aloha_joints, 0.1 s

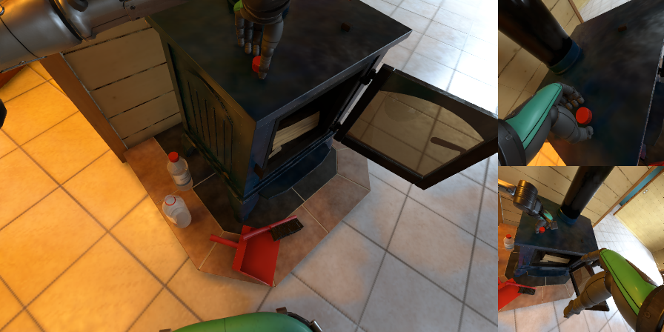R joints 31 89 51 128 -80 103 -142, 440 -324 929, 0 0 -100, 100 0 0, 96, tips 15 -12 123, 21 106 124, 4 106 125, -13 107 122, -28 104 102. L joints 114 3 -79 74 48 -80 62, 682 -122 705, 1 -1 -100, -99 15 -1, 53, tips 15 -13 124, 21 -80 126, 4 -80 125, -12 -82 122, -27 -83 109. Torso joints 13. Camera 297 -15 978, 48 -14 -87, -15 -99 8
[1.986, 0.049, -1.380, 1.296, 0.846, -1.396, 1.089, 0.55, 0.015, -0.013, 0.124, 0.021, -0.080, 0.126, 0.004, -0.080, 0.125, -0.012, -0.082, 0.122, -0.027, -0.083, 0.109, 0.545, 1.562, 0.897, 2.227, -1.405, 1.793, -2.473, 1.00, 0.015, -0.012, 0.123, 0.021, 0.106, 0.124, 0.004, 0.106, 0.125, -0.013, 0.107, 0.122, -0.028, 0.104, 0.102, 0.013]

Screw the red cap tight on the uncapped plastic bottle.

[1.981, 0.051, -1.384, 1.296, 0.844, -1.390, 1.092, 0.55, 0.015, -0.013, 0.124, 0.021, -0.081, 0.126, 0.004, -0.081, 0.125, -0.012, -0.082, 0.122, -0.027, -0.084, 0.109, 0.543, 1.560, 0.895, 2.228, -1.407, 1.792, -2.473, 1.00, 0.015, -0.012, 0.123, 0.021, 0.106, 0.124, 0.004, 0.106, 0.125, -0.013, 0.107, 0.122, -0.028, 0.104, 0.102, 0.013]
